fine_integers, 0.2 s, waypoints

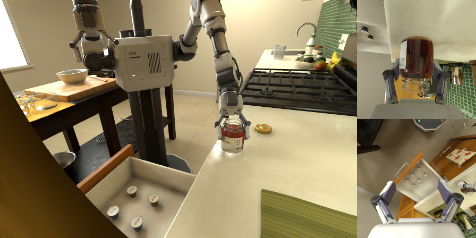R 499 -201 446, 0 0 -100, 0 100 0, 96. L 729 146 211, 69 -32 -65, 42 91 0, 68. Camera 1143 -160 514, -86 27 -43, 33 94 -6
49925,-20142,44581,-2,-31392,10,9600,72868,14619,21136,4911,22285,-2226,6817

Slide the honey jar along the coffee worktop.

49920,-20079,44619,-2,-31406,8,9600,72912,14611,21244,4929,22290,-2225,5026
